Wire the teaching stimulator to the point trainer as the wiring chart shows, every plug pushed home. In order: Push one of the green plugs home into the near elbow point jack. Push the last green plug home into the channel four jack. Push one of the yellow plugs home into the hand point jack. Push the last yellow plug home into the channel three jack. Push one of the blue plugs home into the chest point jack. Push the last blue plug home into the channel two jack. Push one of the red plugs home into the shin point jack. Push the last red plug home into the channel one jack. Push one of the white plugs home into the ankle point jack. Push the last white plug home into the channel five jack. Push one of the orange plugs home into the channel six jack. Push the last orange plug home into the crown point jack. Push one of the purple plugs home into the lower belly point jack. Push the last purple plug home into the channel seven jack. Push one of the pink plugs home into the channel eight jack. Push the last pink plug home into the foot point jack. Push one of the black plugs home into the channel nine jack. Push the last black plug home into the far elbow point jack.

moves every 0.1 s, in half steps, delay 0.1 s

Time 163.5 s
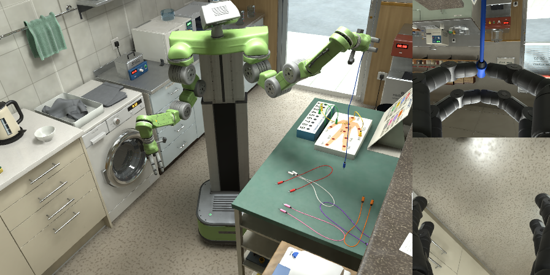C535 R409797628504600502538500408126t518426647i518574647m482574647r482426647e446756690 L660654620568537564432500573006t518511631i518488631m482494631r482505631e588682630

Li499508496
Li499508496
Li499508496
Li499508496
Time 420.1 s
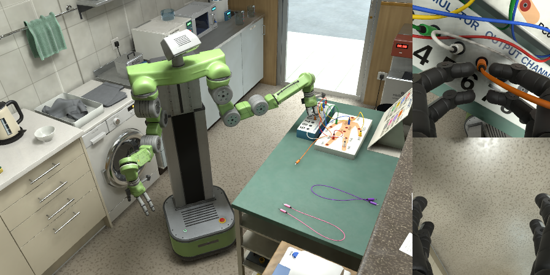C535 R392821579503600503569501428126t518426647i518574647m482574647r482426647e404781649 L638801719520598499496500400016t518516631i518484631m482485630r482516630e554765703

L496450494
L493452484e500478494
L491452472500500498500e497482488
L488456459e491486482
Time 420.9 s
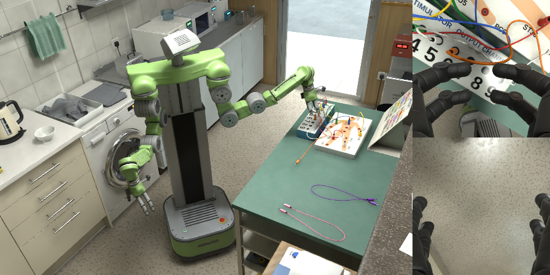C535 R392821579503600503569500428126t518426647i518574647m482574647r482426647e404780649 L633785701524597499496500400022t518519630i518481631m482481631r482519631e549759695

L486496463e491506484
Le498502496
hold
hold
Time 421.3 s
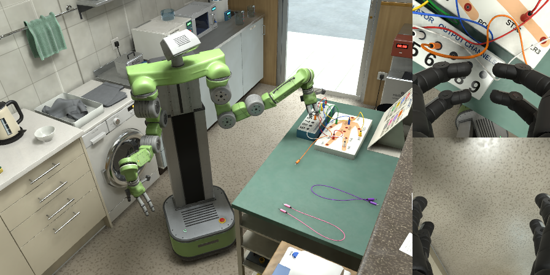C535 R392821579503600504569501428126t518426647i518574647m482574647r482426647e404781649 L631785697524597500496501400022t518519630i518481631m482481631r482519631e548760693

L498490502502510498500
L498480504504522496500
L498482506506528496500
L500490508506532496500
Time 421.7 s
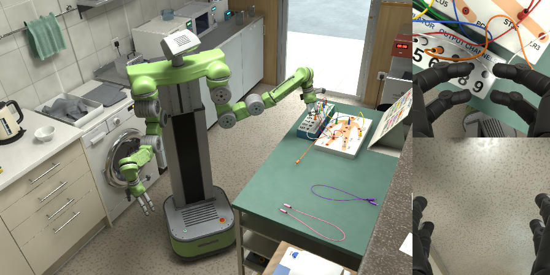C535 R392821579503600504569500428126t518426647i518574647m482574647r482426647e404781649 L631782697526597499483504402022t518519630i518481631m482481631r482519631e548759693

L500496506506534494500
L500496506508534494500
L500496506510534495500
L500496506510534495500
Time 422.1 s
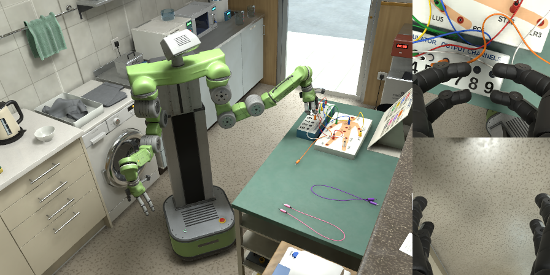C535 R392821579503600503569500428126t518426647i518574647m482574647r482426647e404781649 L632782698529596498458511410022t518519630i518481631m482481631r482519631e548761694

L500498506508534494500
L502498506508534494500
L502496506510534495500
L502494506510534495500
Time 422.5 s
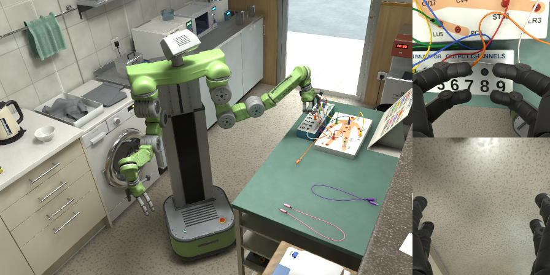C535 R392821579503600504569500428126t518426647i518574647m482574647r482426647e404781649 L633781699533594497436519425022t518519630i518481631m482481631r482519631e548764695

L502496506510532495500
L502498504510532495500
L502498504510534495500
L502496504510534495500
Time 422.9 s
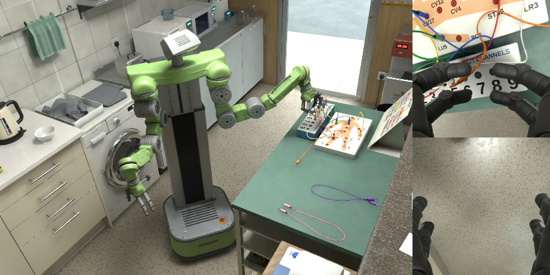C535 R392821579503600504569500428126t518426647i518574647m482574647r482426647e404781649 L634781700535593496421528446022t518519630i518481631m482481631r482519631e549766696

L502496504512532493500
L502498504512532493500
L502496502512534495500
L502496502512532495500
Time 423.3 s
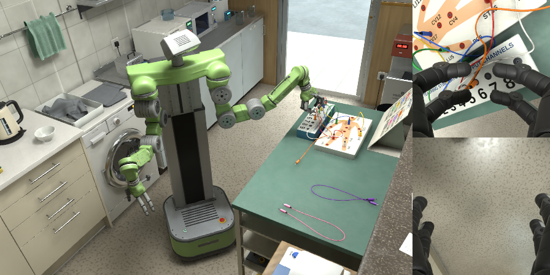C535 R392821579503600504569500428126t518426647i518574647m482574647r482426647e404781649 L635780700539592495411536471022t518519630i518481631m482481631r482519631e549769696

L504498504512532493500
L504498504512532493500
L502496502512532493500
L502494500512532493500
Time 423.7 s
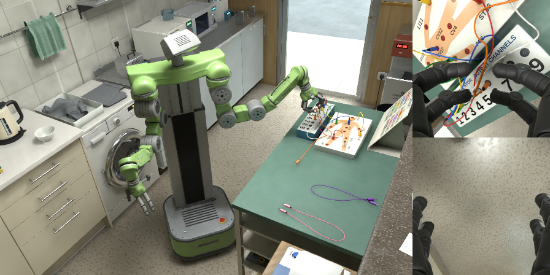C535 R392821579503600503569500428126t518426647i518574647m482574647r482426647e404781649 L636780701542590494409542497022t518519630i518481631m482481631r482519631e550771697

L502496500514532495500
L502496500514532493500
L504496500514532493500
L502496500512530493500
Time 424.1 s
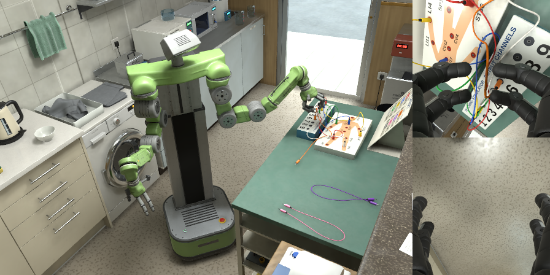C535 R392821579503600504569500428126t518426647i518574647m482574647r482426647e404781649 L637780701545589493414545524022t518519630i518481631m482481631r482519631e551773697

L500496500508518496500
hold
hold
hold
B499501500
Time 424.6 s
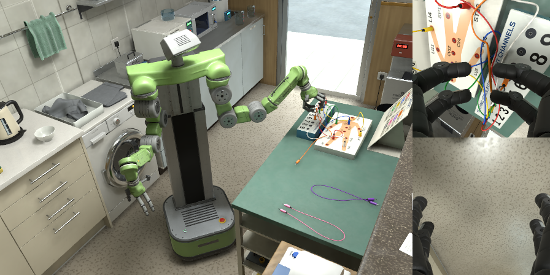C535 R392821579503600504569500428126t518426647i518574647m482574647r482426647e404781649 L638779701546589492417546532022t518519630i518481631m482481631r482519631e551774697

B496505500
B491511500
B485517500
B480523500
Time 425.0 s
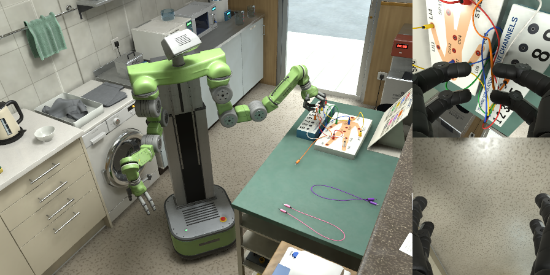C535 R395821583503600504569501428126t518426647i518574647m482574647r482426647e407781654 L640779705546589493417546532022t518519630i518481631m482481631r482519631e554774702

B476528500
B472533500
B468537501
B465541501
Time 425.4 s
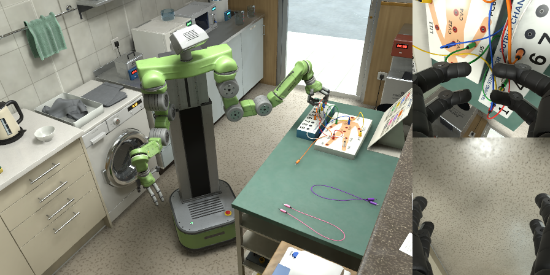C535 R406821599503600504569500428126t518426647i518574647m482574647r482426647e417781669 L651779721546589493417546532022t518519630i518481631m482481631r482519631e565774717

B462545500
B459548500
B457550500
B456552500
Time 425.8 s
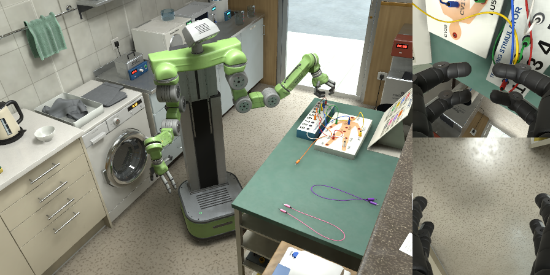C535 R424821625503600503569500428126t518426647i518574647m482574647r482426647e433781692 L669779747546589492417546532022t518519630i518481631m482481631r482519631e580774740

B455553500
B454554501
B455553501
B456552500
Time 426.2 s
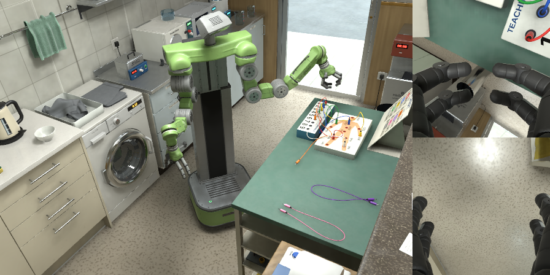C535 R442821650503600503570500428126t518426647i518574647m482574647r482426647e451781717 L687780773546589492417546532022t518519630i518481631m482481631r482519631e598774766

B456551500
B458549500
B461546500
B464542500
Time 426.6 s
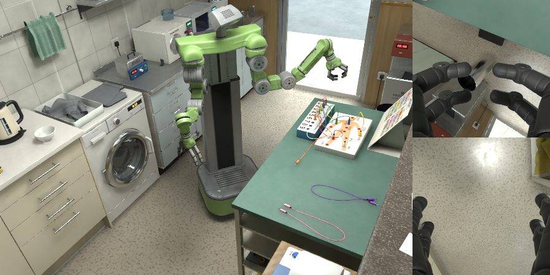C535 R456821671503600503570500428126t518426647i518574647m482574647r482426647e467781741 L701779793546589492417546532022t518519630i518481631m482481631r482519631e614774789

B467539501
B470535501
B474530500
B479525500
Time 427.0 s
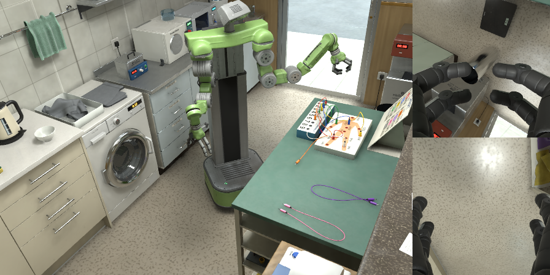C535 R469821689503600503570500428126t518426647i518574647m482574647r482426647e478781758 L714780812546589492417546532022t518519630i518481631m482481631r482519631e626774807

B483520500
B488514500
B493508500
hold
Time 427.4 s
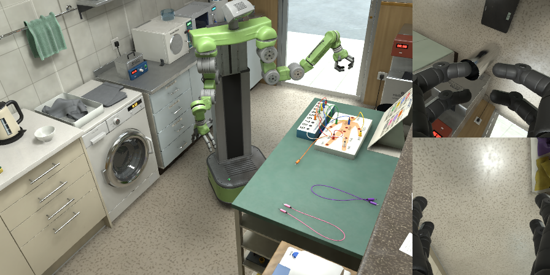C535 R472821695503600503570500428126t518426647i518574647m482574647r482426647e483781765 L718780818546589492417546532022t518519630i518481631m482481631r482519631e630773814

hold
hold
hold
hold
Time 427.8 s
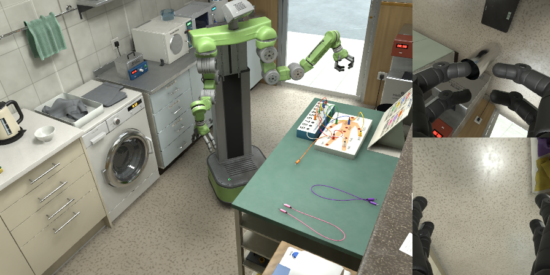C535 R472821694503600504570500428126t518426647i518574647m482574647r482426647e483781765 L717779817546589493417546532022t518519630i518481631m482481631r482519631e631774814

hold
hold
hold
L500492492506514502500
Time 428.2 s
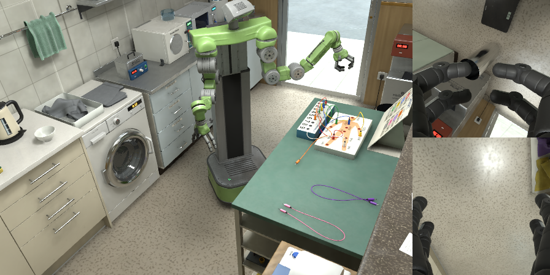C535 R472821695503600503570500428126t518426647i518574647m482574647r482426647e483781765 L717779818546589493417546532022t518519630i518481631m482481631r482519631e631774814

L503488482512530505500
L503488476514536505500
L499490472514534505500
L494490466512534505500
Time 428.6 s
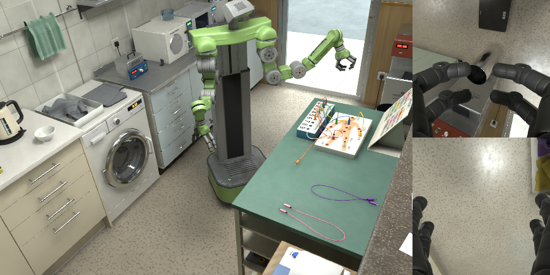C535 R472821695503600503570500428126t518426647i518574647m482574647r482426647e483781765 L718778812540591491426538555022t518519630i518481631m482481631r482519631e634770812

L490492459512536505500
L486494455512536505500
L482496451512536505500
L479498445510536504500
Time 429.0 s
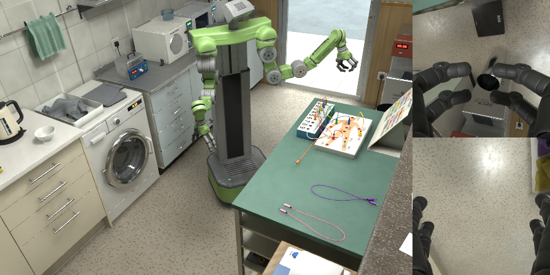C535 R472821695503600504570500428126t518426647i518574647m482574647r482426647e483781765 L715777801534594489446529579022t518519630i518481631m482481631r482519631e634767808

L477500441510536504500
L473498437508536504500
L469500432508536506500
L468502428508536504500
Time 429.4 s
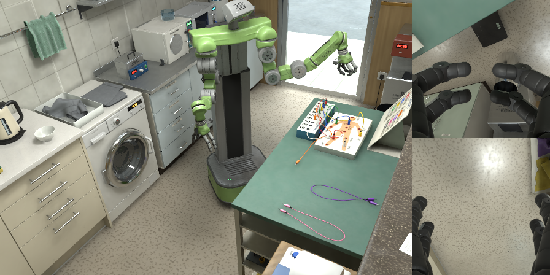C535 R472821695503600504570501428126t518426647i518574647m482574647r482426647e483781765 L710777788528595487466522592022t518519630i518481631m482481631r482519631e632764802

L464504426506536504500
L460506422506536504500
L460506420506538504500
L458506418506538504500
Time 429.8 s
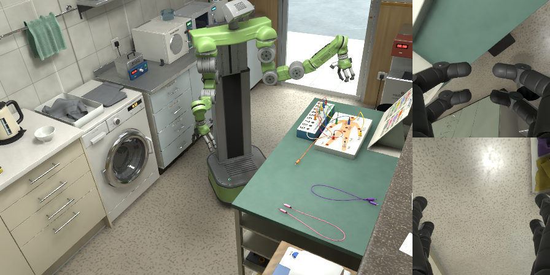C535 R472821695503600504570501428126t518426647i518574647m482574647r482426647e483781765 L701779770521597486493516598022t518519630i518481631m482481631r482519631e627763795

Re500502500 L454508416504538504500e473484471
L450510413504538502500
L450508413502536502500
L448510413502536504500
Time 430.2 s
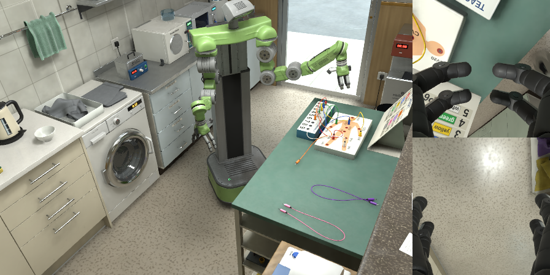C535 R472821695503600504570501428126t518426647i518574647m482574647r482426647e483781765 L691781751515598484521513597022t518519630i518481631m482481631r482519631e622761788

L446512411502538504500
L446512409500538502500
L444512409500538502500
L442512411500538502500
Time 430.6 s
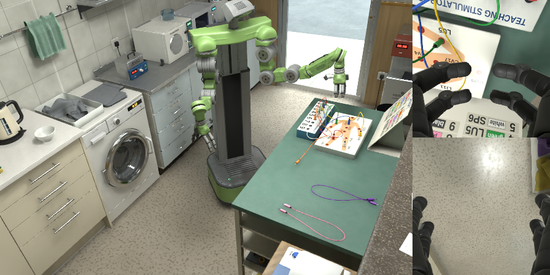C535 R472821695503600504570500428126t518426647i518574647m482574647r482426647e483781765 L679784730508598483548512587022t518519630i518481631m482481631r482519631e619761780

L446512417500534502500
L466506450498520502500
L489500485
hold
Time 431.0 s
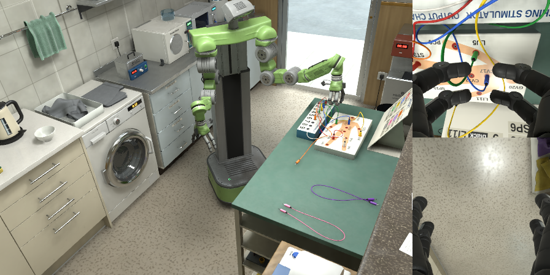C535 R472821694503600504570500428126t518426647i518574647m482574647r482426647e483781765 L671786718504598482561512578022t518519630i518481631m482481631r482519631e618762775

hold
hold
hold
L474506463500516500500
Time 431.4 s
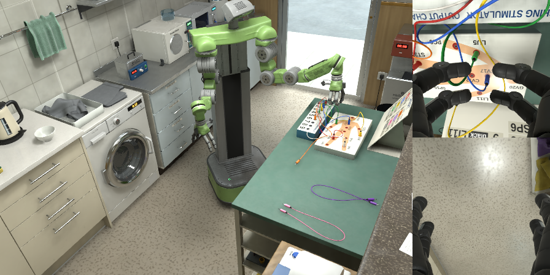C535 R472821695503600504570500428126t518426647i518574647m482574647r482426647e483781765 L671786719504598481561513578022t518519630i518481631m482481631r482519631e618762775

L448512425500532500500
L438514411498538502500
L438514411496538502500
L438514415496538500500
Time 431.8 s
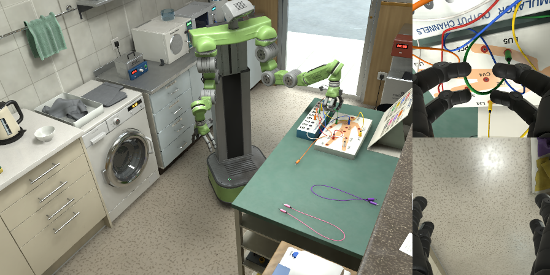C535 R472821694503600504570500428126t518426647i518574647m482574647r482426647e483781765 L659789701498598480579514559022t518519630i518481631m482481631r482519631e616763766

L438514417496538500500
L438514421494538502500
L438516421492538502500
L440516423492538500500
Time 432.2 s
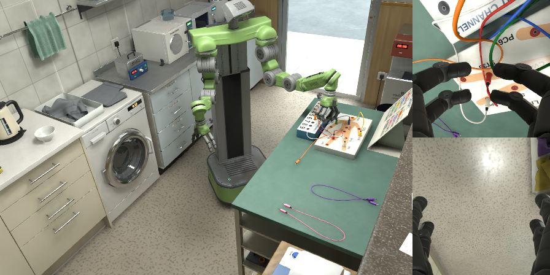C535 R472821695503600503570500428126t518426647i518574647m482574647r482426647e483781765 L645793682491597479593516533022t518520631i518481631m482481631r482519631e614764755

L440514427492538500500
L441514431492536500500
L443514433490536500500
L445514437490536500500
